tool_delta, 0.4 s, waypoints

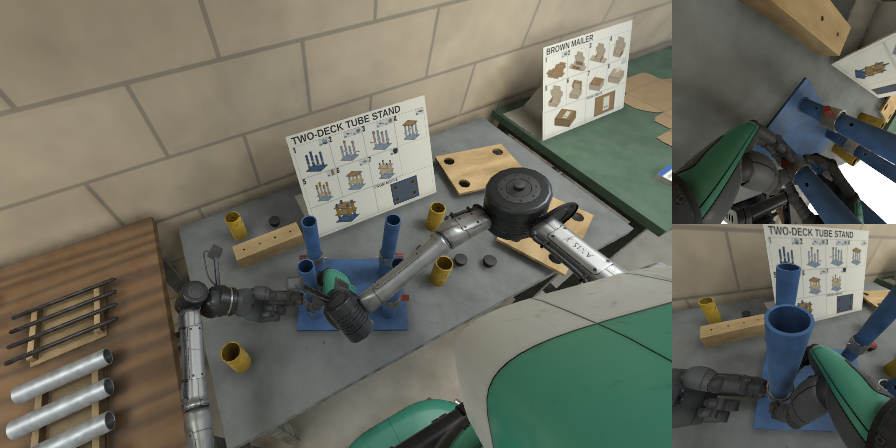R -76 672 314, -50 87 6, 29 10 95, 37, tips 15 20 124, 24 71 125, 6 72 126, -10 43 56, -22 42 51. L -117 680 315, 100 1 -4, 0 -94 -33, 5, tips 15 -36 124, 24 -54 125, 6 -57 125, -10 -43 56, -22 -42 51. Base. Camera 770, -3 79 61, 100 4 0

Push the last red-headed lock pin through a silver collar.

R500500500500500500486t501508499i499496500m500496499r500500500l500500500 L501500502501500500495t500492498i499504498m501505498r500500500l500500500 B500501500
